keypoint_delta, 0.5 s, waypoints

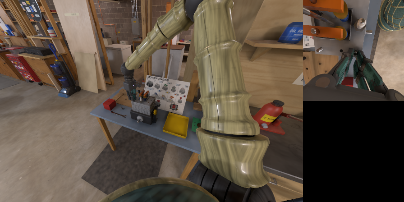R -151 468 639, 1 100 1, -55 1 -83, 12. Base. Head -32 38. Camera 683, 0 62 79, 100 0 0

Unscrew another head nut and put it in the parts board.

R501502484466500497530500503 B500500500 E501500
